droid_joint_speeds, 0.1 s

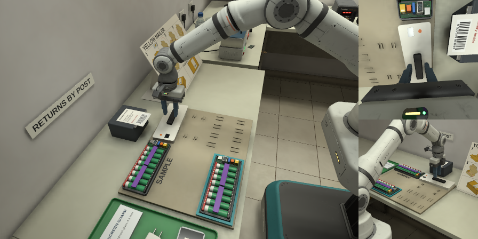R joints 0 55 69 0 55 -86, 737 -6 822, 0 0 -100, 100 -7 0, 33. Torso joints 456. Base. Camera 515 664 1408, 20 -72 -66, -97 -23 -5

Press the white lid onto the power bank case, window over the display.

[0.01, 0.07, 0.02, 0.00, -0.10, -0.03, 0.70, 0.000, 0.000, 0.000, 0.00]
